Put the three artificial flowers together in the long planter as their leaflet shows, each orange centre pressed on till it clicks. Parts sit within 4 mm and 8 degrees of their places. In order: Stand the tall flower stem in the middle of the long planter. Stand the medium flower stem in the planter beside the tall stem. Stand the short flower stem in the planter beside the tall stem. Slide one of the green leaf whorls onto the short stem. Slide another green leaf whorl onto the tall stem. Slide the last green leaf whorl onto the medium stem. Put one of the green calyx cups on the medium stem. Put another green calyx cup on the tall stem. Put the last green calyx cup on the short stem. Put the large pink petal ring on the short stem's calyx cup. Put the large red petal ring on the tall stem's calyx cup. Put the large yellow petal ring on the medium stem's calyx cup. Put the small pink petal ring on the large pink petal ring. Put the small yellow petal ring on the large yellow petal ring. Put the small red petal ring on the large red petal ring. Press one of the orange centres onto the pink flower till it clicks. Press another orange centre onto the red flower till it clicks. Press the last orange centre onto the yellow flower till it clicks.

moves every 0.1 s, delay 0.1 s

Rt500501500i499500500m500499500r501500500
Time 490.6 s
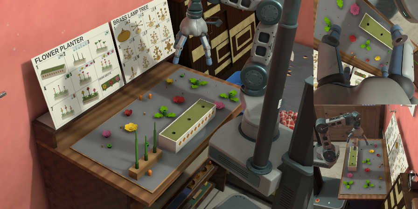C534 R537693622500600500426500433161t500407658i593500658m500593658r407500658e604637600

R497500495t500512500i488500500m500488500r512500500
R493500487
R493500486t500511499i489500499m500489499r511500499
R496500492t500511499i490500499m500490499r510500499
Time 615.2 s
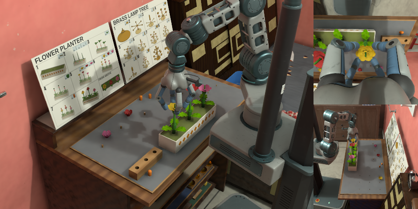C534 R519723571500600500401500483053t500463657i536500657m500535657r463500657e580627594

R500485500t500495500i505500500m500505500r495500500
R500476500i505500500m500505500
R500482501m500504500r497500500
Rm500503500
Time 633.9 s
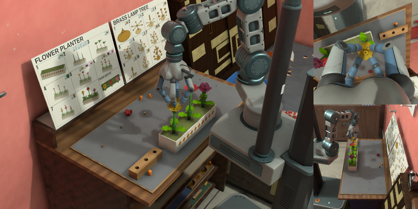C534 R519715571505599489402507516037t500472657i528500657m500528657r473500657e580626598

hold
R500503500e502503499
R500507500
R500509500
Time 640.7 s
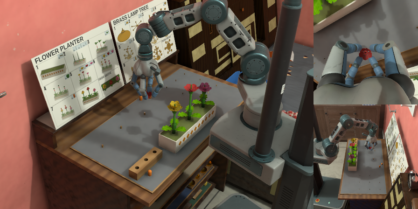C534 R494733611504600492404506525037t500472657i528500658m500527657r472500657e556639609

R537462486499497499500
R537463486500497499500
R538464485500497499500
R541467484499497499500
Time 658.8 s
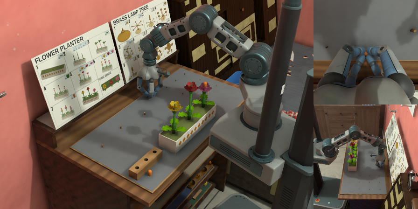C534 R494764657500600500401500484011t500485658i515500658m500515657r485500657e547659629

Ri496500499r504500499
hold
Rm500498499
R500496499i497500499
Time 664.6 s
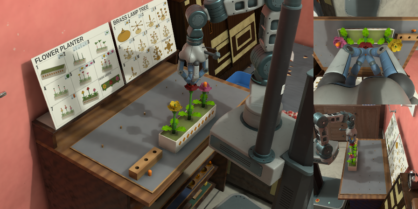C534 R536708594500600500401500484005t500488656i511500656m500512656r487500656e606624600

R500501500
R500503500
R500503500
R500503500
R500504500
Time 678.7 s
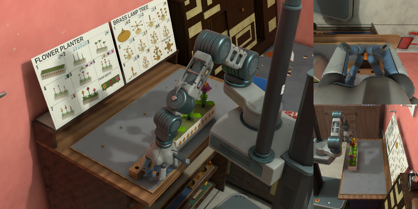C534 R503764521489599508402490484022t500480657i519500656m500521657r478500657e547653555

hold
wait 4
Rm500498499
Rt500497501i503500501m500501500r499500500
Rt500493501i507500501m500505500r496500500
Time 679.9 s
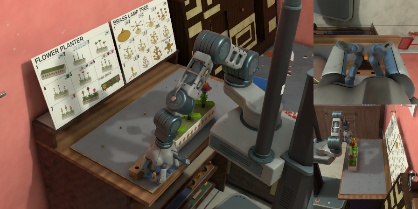C534 R503765521489599508402491484036t500472657i526500657m500527657r473500657e547653555

hold
hold
R497499502t500505500i495500500m500496500r504500500
R493498504
R492498505t500505500
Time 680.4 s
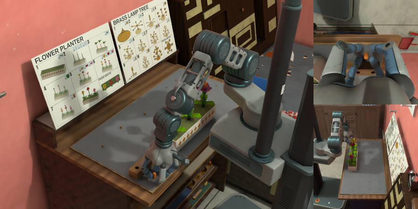C534 R502765522489599508402491484034t500474657i526500657m500527657r472500657e547653556

R494498504499500499500t500501500i499500500m500499500r501500500
R496498503t500502499i497500499m500497499r503500499
R497499502t500501500i499500500m500498500r502500500
R498500501t500502499i497500499m500498499r502500499
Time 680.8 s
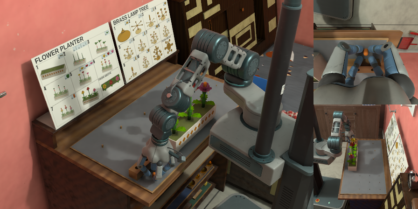C534 R500764523490599507402491484027t500477657i522500657m500523657r476500657e545653557

Rt500501500
Rt500501500m500499500r501500500
hold
Rt500503501i498500501m500498501r502500501
R501500499t500510501i491500501m500490501r510500501
Rt500507501m500490501r510500501
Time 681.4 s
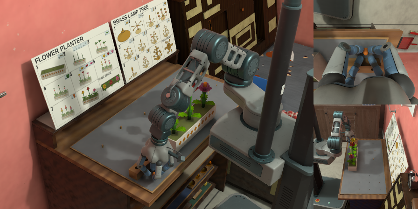C534 R499764523490599507402491484024t500479657i521500657m500522657r477500657e545653557

Rt500506499i495500500m500496500r504500500
Rt500502499m500499499r503500499
Rt500504498i497500498m500497498r503500498
Rm500495498
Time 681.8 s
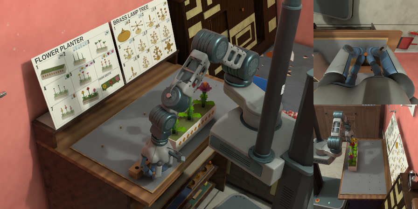C534 R500764523490599507402491484012t500486658i515500658m500516658r484500658e545653557

hold
hold
R501491500r502500499
R501480502
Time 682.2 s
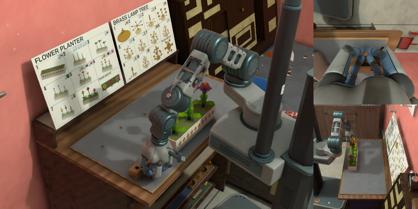C534 R500763523490599507402491484010t500486658i514500657m500516658r485500657e546652557

R504470509
R507465517
R509461524
R511459528
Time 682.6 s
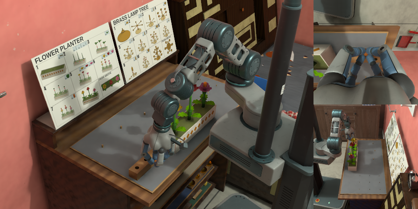C534 R502751528490599507402491484010t500486658i514500657m500516658r485500657e550646563

R512459529e528479528
R512459530
R512459530
R511459530
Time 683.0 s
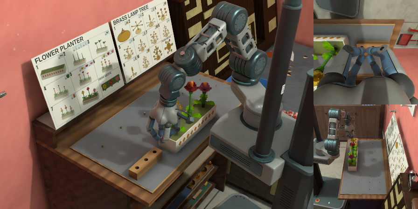C534 R507733541489599506402491484010t500486658i514500657m500516658r485500657e562636575

R511459530
R512460531
R513464532
R513471533
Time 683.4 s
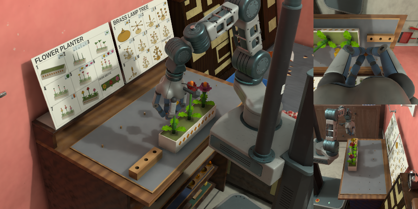C534 R512716553490599506402491484010t500486658i514500657m500516658r485500657e574628586

R514481535
R514492536
R511502528
R506508517
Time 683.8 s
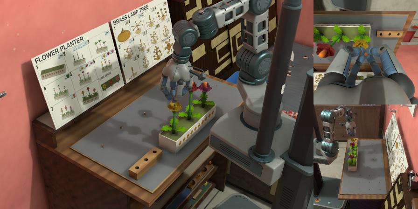C534 R518709568490599506402491484010t500486658i514500657m500516658r485500657e585625594

R502506507
R500502502501500500500
hold
hold
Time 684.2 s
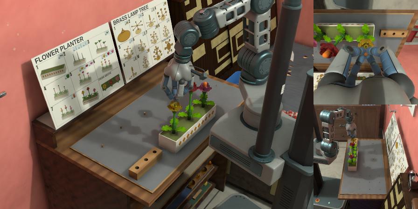C534 R519711571490599507402491484010t500486658i514500657m500516658r485500657e588625596

R501503499
R501506499
R501506500
R500505500
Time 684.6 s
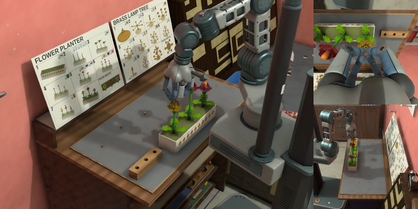C534 R519713571490599508402491484010t500486658i514500657m500516658r485500657e587625595

R500505500
R500505500
R500503500
hold
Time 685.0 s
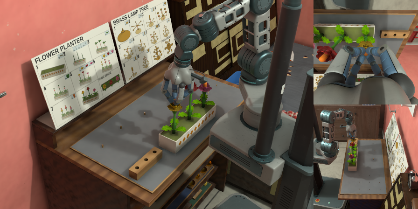C534 R519715571490599507402491484010t500486658i514500657m500516658r485500657e587625595

hold
R500502500t500504498i494501497m500493496r505501497
R500503500t500510495i485501492m500483491r515501493
R500503500t500517490i474501484m500473483r525501485
R500503500t500521487i470501479m500468478r529501480
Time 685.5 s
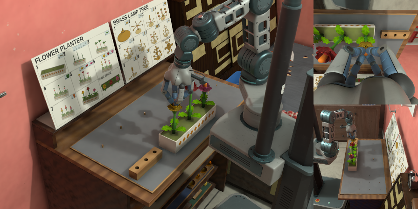C534 R519716571490599507402491484009t500487657i513500657m500515657r486500657e586625595

R500504500t500518489i474501482m500472481r525501483
R500505500t500515492i478501486m500476485r521501487
R501507501t500517491i476501484m500473483r524501485
R501508501t500519489i473501481m500470480r527501482
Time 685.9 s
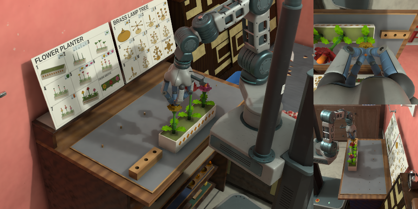C534 R519716571490599507402491484007t500488657i512500656m500514657r487500656e586625595

Rt500520488i471501480m500469478r528501481
Rt500520487m500470479r529500480
R500503501
R500499501
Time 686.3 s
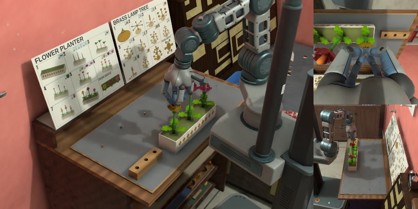C534 R519717571489599507402491484007t500488656i512500656m500514657r487500656e586625595

R500496500
R500495500
R500496500
hold
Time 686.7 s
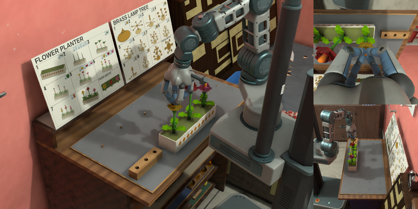C534 R519715571490599507402491484006t500488656i512500656m500514657r487500656e587625595

hold
hold
R500503500
R500505500
hold
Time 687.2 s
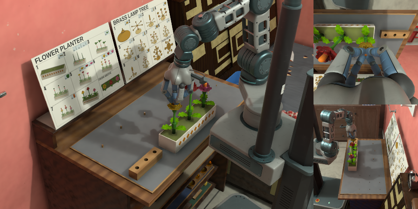C534 R519716571490599507402491484006t500488656i512500656m500514657r487500656e586625595

hold
hold
Rt500510494i485500491m500484491r516500491
R500499500t500500499i500500499m500501500r499500500
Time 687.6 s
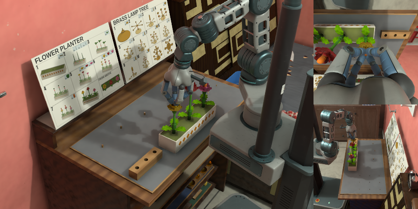C534 R519716571490599507402491484007t500488656i512500656m500514657r487500656e586625595

R500498500t500498500i502500500m500502500r498500500
R500497500t500496500i504500500m500504500r496500500
R500491500t500489500i510500500m500510500r490500500
R500482500t500479500i520500500m500520500r481500500
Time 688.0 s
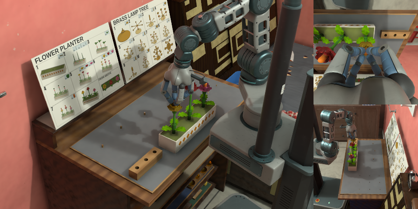C534 R519715571490599507402491484014t500485657i515500656m500517657r483500657e586625595

R500472501t500483501i517500501m500516501r484500501
R499466502m500510500
R496470508
R492477515i502500500
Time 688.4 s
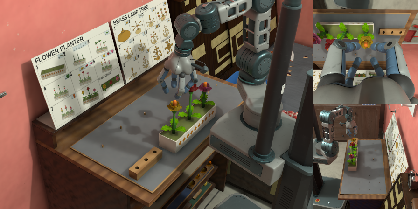C534 R519703571490599507402491484049t500466657i533500657m500534658r467500658e589624597

R487482523
R484485529
R485489526
R489492519
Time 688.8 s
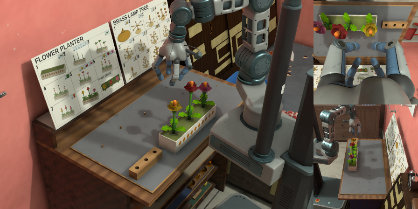C534 R513695583490599507402491484050t500466657i534500657m500534657r466500658e588624598

R494496510
hold
hold
hold
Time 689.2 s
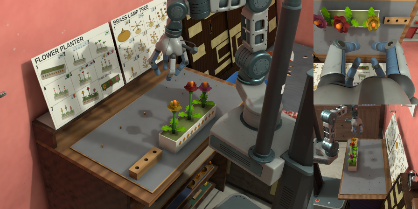C534 R511694586490599507402491484050t500466657i534500657m500534657r466500658e587624598

hold
hold
hold
hold
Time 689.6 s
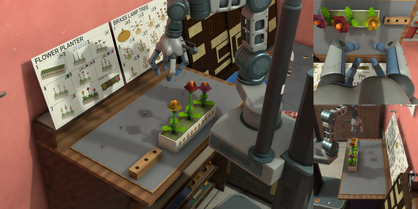C534 R511694585490599507402491484050t500466657i534500657m500534657r466500658e587624598

hold
hold
hold
hold
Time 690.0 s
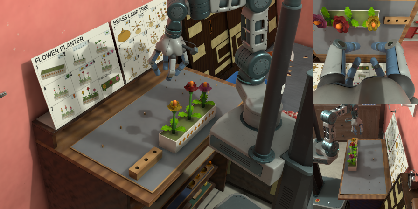C534 R511694585490599507402491484050t500466657i534500657m500534657r466500658e587624598

done
